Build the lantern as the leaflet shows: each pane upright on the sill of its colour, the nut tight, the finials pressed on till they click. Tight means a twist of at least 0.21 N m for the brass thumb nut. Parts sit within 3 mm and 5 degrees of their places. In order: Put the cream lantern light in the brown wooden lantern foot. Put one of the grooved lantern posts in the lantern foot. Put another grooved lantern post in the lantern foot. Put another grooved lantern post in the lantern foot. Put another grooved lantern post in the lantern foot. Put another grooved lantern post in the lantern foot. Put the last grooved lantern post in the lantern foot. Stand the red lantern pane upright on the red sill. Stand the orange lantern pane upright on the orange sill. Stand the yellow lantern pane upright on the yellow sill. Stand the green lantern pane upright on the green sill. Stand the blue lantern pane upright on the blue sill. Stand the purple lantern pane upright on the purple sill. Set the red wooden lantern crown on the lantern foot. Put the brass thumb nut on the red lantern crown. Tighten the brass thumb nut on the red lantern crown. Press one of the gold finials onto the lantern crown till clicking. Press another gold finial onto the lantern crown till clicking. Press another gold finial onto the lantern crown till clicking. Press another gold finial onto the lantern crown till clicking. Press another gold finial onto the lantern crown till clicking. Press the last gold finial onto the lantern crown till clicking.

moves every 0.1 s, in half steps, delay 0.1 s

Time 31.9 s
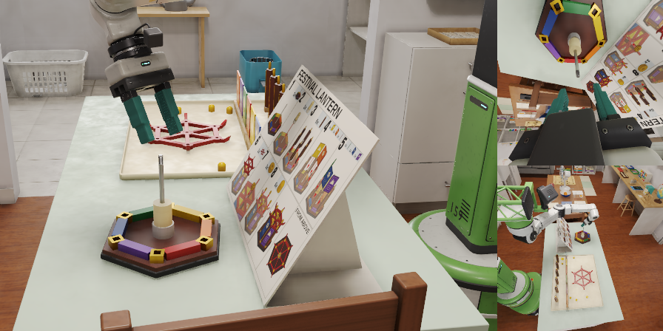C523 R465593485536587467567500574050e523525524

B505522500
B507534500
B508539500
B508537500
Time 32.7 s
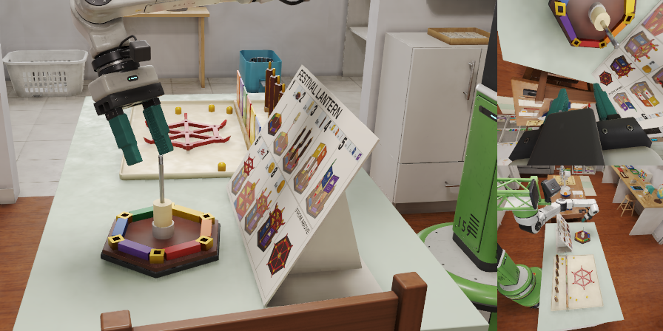C523 R464593463536587467567500574050e521525502

hold
B501503500
B501504500
B501504500
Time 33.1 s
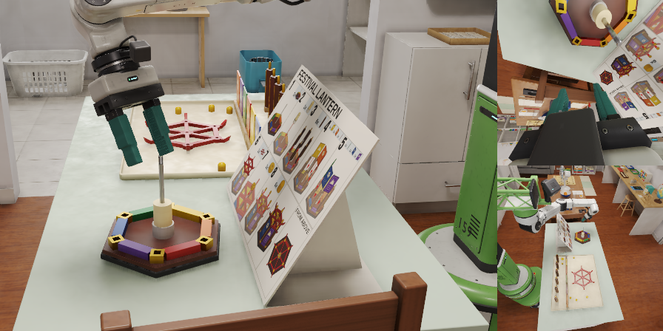C523 R464593462536587467567500574050e521525501

B501504500
B501505500
B501507500
B501508500
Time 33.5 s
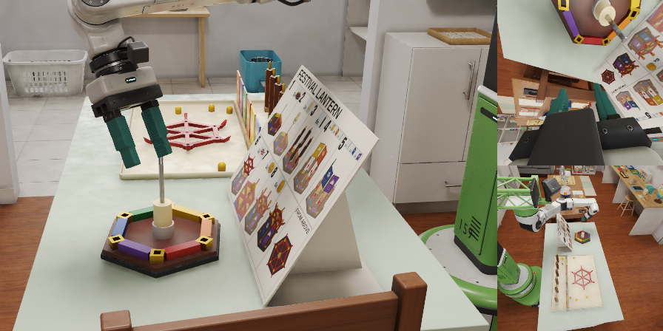C523 R464593460536587467567500574050e521525499

B502508500
B502508500
B502509500
B502509500
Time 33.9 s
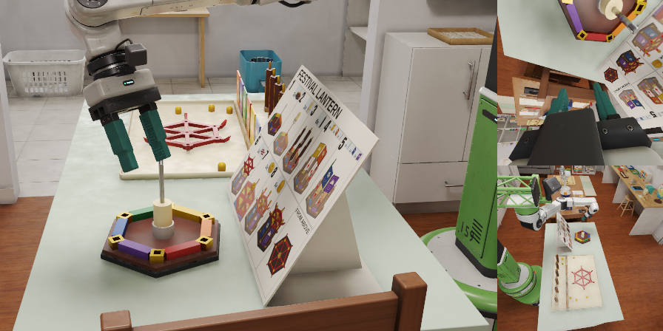C523 R463593456536587467567500574050e521525495

B502510501
B502510501
B502510500
B502510500
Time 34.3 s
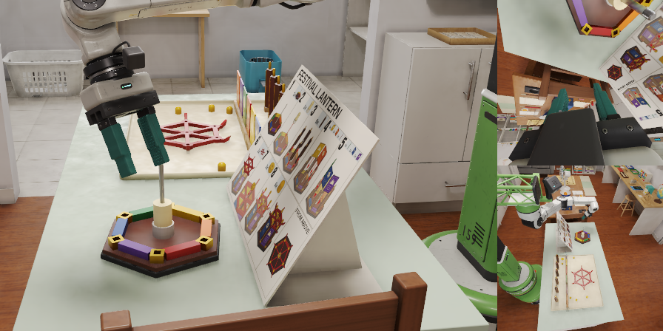C523 R463593451536587467567500574050e521525491

B502510500
R500498500 B503511500
B503510500
B502510500
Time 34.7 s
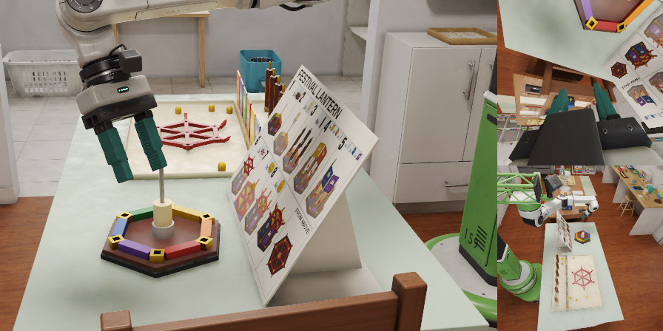C523 R463593447536587467567500574050e521525486

B501510500
B502509500
B502509500
B502508500
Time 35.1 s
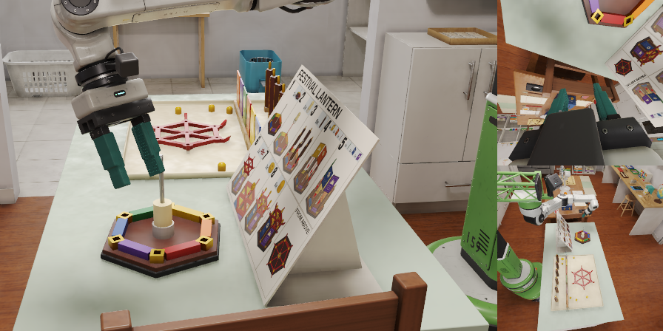C523 R463593442536587467567500574050e520525482

B502507500
B501507500
B501507500
B501506500
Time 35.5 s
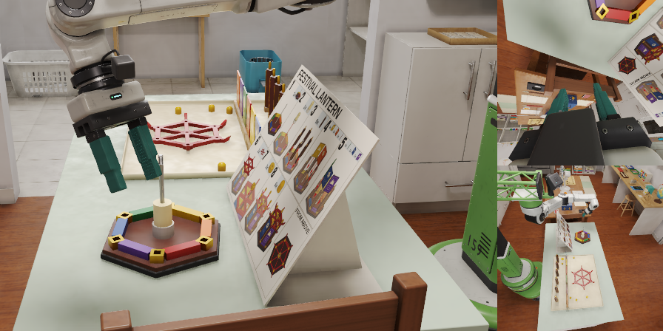C523 R463593439536587467567500574050e520525477

B501504500
B501504500
B501503500
B501502500
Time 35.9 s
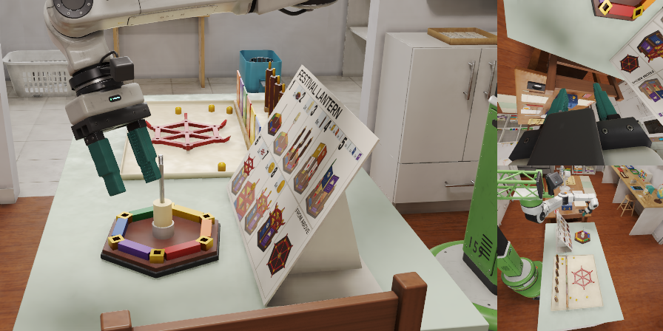C523 R462593437536587467567500574050e520525476

hold
hold
hold
hold
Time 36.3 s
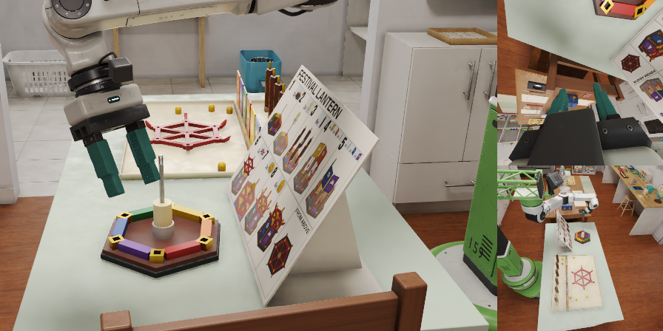C523 R462593436536587467567500574050e520525475

hold
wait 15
B500504500
B499513500
B497524500
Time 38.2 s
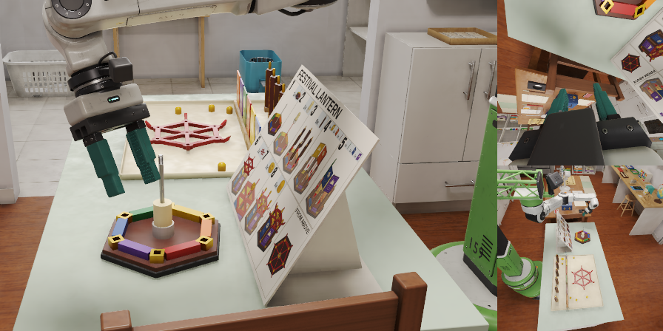C523 R462593435536587467567500574050e520525473

B496533500
B496536500
B496535500
B497530500
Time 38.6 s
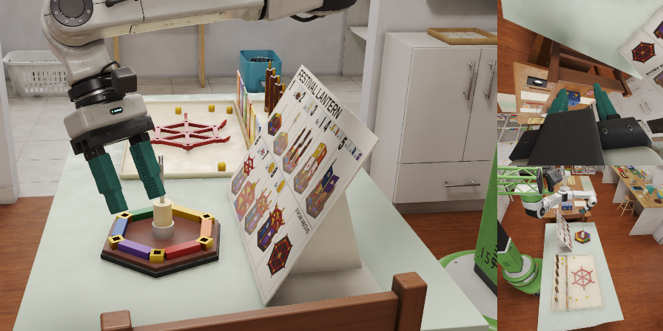C523 R466593422536587467567500574050e523525462

B498520500
B499509500
hold
hold
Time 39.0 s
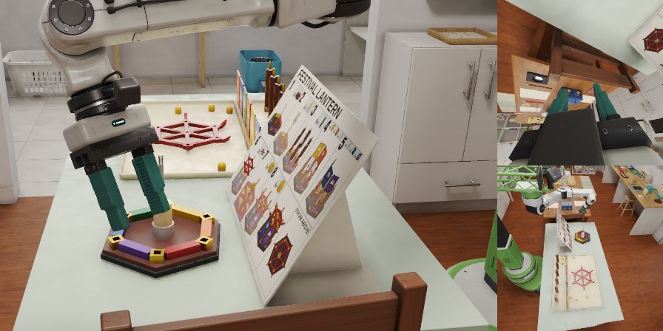C523 R468593414536587467567500574050e526525453

hold
hold
hold
R499500517501502501500
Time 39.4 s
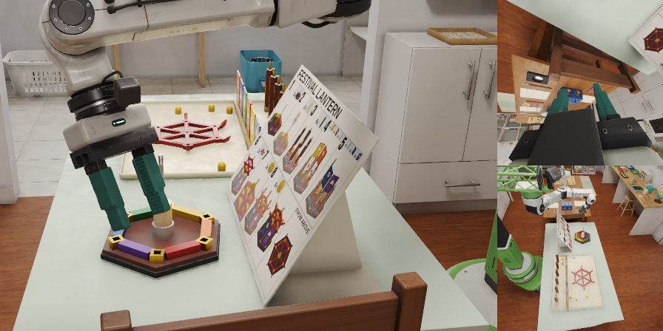C523 R468593414536587467567500574050e526525453

R498498540503504500500
R497498568506506500500
R498498589507508502500
R499498605508508503500
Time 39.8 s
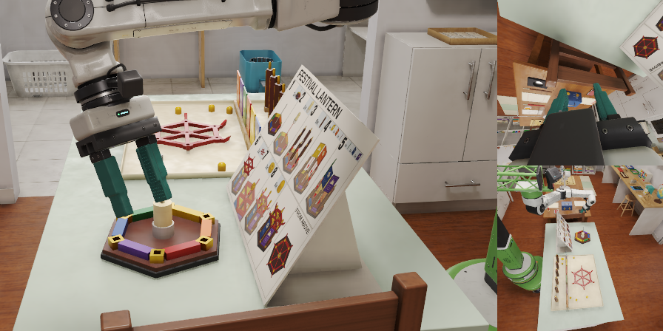C523 R468593424534589469570498571050e528526452

R498498613510510502500e510498496
R498498616511510503500e499474496
R501498616511510503500e490470498
R504498616510510502500e490482501
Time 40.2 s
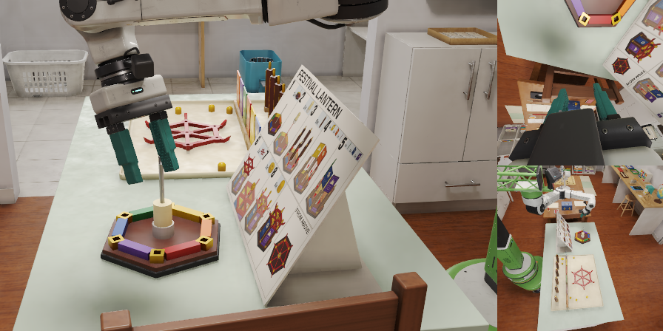C523 R467593448530591472575496566050e530525451

R505498615510510502500e486494505
R508498615511510503500e486492505
R511498615511510503500e478494509
R514498615510512502500e477500510
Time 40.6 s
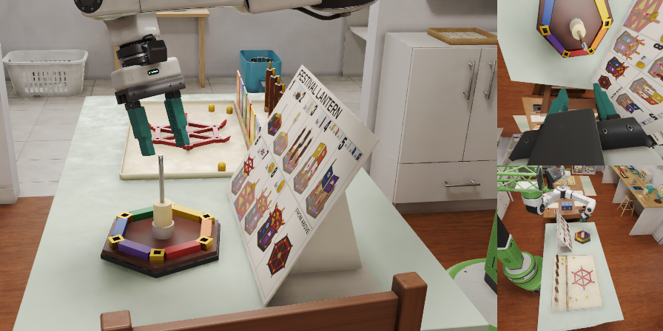C523 R469592473525594476580493559050e528522452

R517498615510512502489e474506513
R521498614510512505500
R525498610510510505500e471502516
R531498610510510505500e465492518
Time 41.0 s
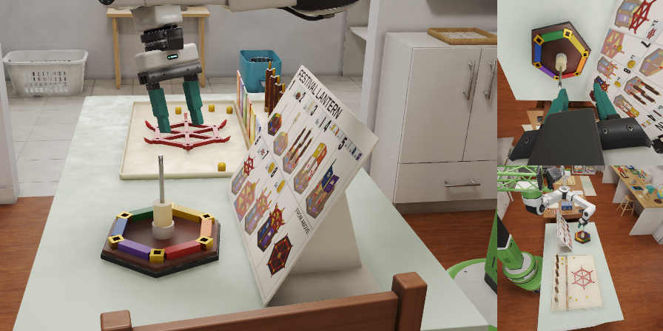C523 R473592497521596480586492551050e523524454

R534498610508512503500e462500521
R540498608508512503500e464510523
R543498605510512505500
R550498601510512505500
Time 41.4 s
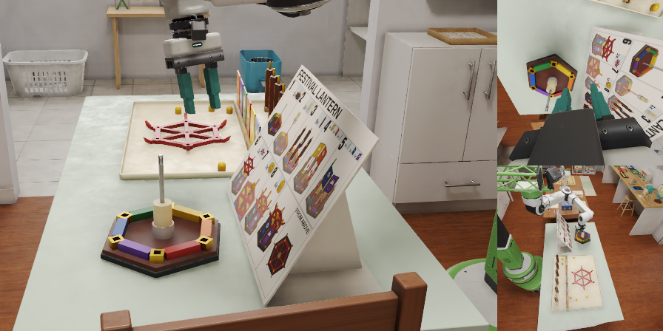C523 R482592523516598485590492542039e513525460

R556498598508512503500
R563498594508512503500
R567498590508512503500
R570498588507512505500e453526549
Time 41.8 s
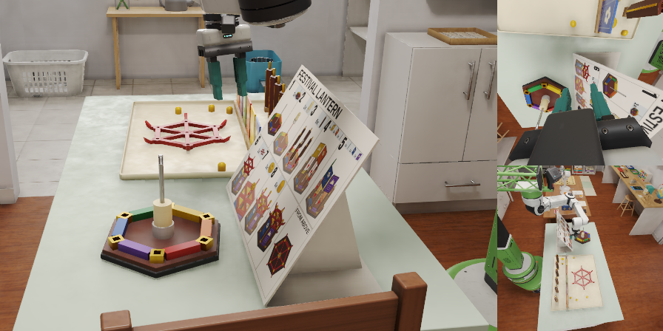C523 R494591541512599489594493534039e507529466

R572498586507510505500e447524563
R574500586507510505500
R576502585508512506500
R576508585508514506500e445534600
